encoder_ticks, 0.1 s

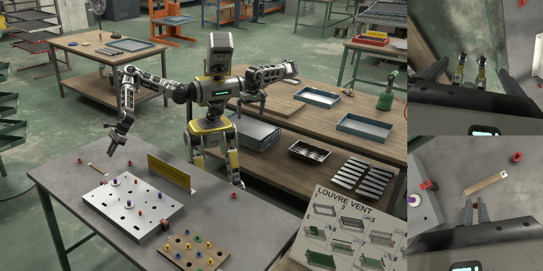R joints 57 130 -89 119 -125 49 88, 173 -650 94, 16 -55 -82, -96 -28 0, 12. L joints 124 18 -95 89 122 -97 71, 402 34 312, 0 0 -100, 0 -100 0, 110. Torso joints 404. Base. Camera 1734 -683 1051, -82 29 -50, 33 94 0
2697,3524,1037,3407,625,2606,3044,12,3455,2258,969,3055,3433,947,2851,110,404,0,0,2048

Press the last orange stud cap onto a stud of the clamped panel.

2685,3452,1113,3372,662,2645,3007,0,3455,2258,969,3055,3433,947,2851,110,404,0,0,2048
